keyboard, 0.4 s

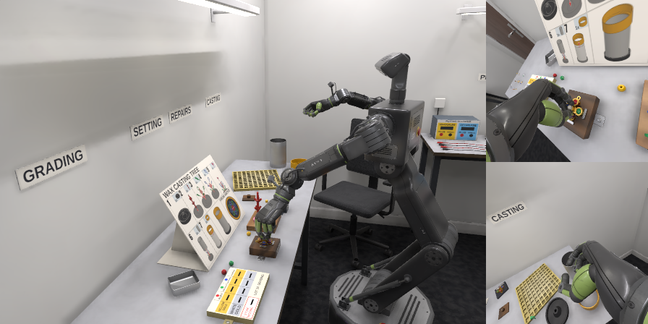R 341 376 1888, -69 57 -44, -53 1 85, 8, tips 18 30 106, 18 64 107, 6 43 74, -10 40 66, -21 39 59. L 61 638 1067, 1 100 -1, 85 0 52, 0, tips 12 -41 123, 25 -59 126, 6 -49 123, -9 -41 57, -21 -40 52. Base. Camera 697, -1 32 95, 100 3 0

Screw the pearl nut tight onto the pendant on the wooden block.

L> s1 i1 e19 thumb 1 0 0 ring -1 -1 0
